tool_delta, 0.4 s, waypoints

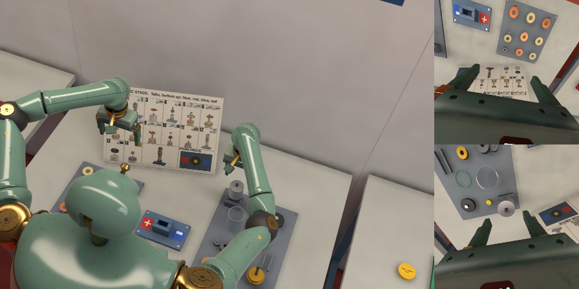R 175 1457 986, -1 100 -1, -94 0 35, 68. L -215 1342 1040, 0 100 0, -94 0 33, 110. Base. Camera 1641, 6 79 60, 100 -7 0

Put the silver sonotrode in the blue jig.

R499499585500499500500 L500500500 B500500500
